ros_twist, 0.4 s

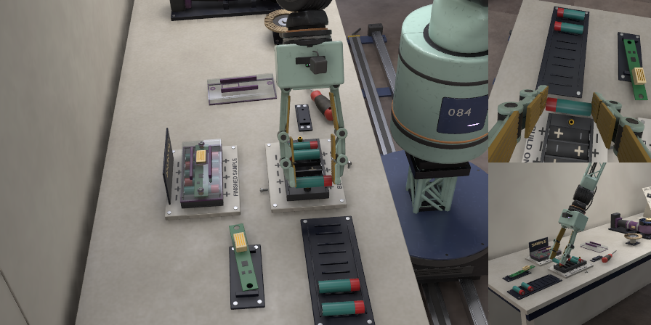R 547 -442 95, 54 -1 -84, 0 -100 1, 69. Camera 1418 -556 933, -74 -1 -68, 4 100 -6

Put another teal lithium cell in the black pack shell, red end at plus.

twist: {linear: {x: -0.181, y: -0.023, z: -0.018}, angular: {x: 0.00, y: 0.06, z: -0.01}}
gripper: {position: 0.060}
